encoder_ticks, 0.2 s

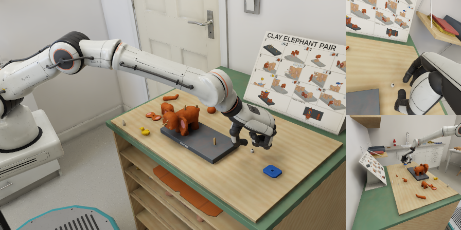R joints 45 59 51 14 49 -46, 705 -515 61, 2 14 -99, 90 -42 -4, 10, tips 24 44 155, 25 89 157, 9 62 105, -14 57 93, -31 56 84. Torso joints 486. Base. Camera 111 -1172 730, 38 77 -52, 86 -50 -11
2563,2717,2630,2209,2601,1527,10,24,44,155,25,89,157,9,62,105,-14,57,93,-31,56,84,486,0,0,2048

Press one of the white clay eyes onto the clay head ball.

2548,2724,2628,2221,2570,1433,10,24,45,155,24,89,157,9,62,105,-14,57,94,-30,56,84,486,0,0,2048
